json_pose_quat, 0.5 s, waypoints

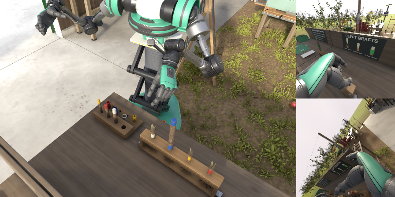R 489 -270 424, 35 94 4, 93 -34 -10, 96, tips 15 -12 123, 21 106 124, 4 106 125, -13 107 122, -28 104 102. L 598 291 305, 47 -34 -82, -72 -68 -13, 24, tips 15 -20 124, 15 -74 126, 6 -43 74, -10 -40 66, -21 -39 60. Base. Camera 1144 567 953, -61 -32 -73, -47 88 0
{"right": {"position": [0.489, -0.270, 0.424], "rotation": [0.440, -0.586, -0.367, -0.573], "gripper": 0.096, "thumb": [0.015, -0.012, 0.123], "index": [0.021, 0.106, 0.124], "middle": [0.004, 0.106, 0.125], "ring": [-0.013, 0.107, 0.122], "little": [-0.028, 0.104, 0.102]}, "left": {"position": [0.598, 0.291, 0.305], "rotation": [0.059, 0.867, -0.396, 0.296], "gripper": 0.024, "thumb": [0.015, -0.020, 0.124], "index": [0.015, -0.074, 0.126], "middle": [0.006, -0.043, 0.074], "ring": [-0.010, -0.040, 0.066], "little": [-0.021, -0.039, 0.060]}, "base": [0.000, 0.000, 0.000]}

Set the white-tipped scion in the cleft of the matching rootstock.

{"left": {"position": [0.613, 0.225, 0.239], "rotation": [0.170, 0.723, -0.623, 0.246], "thumb": [0.015, -0.019, 0.124]}}
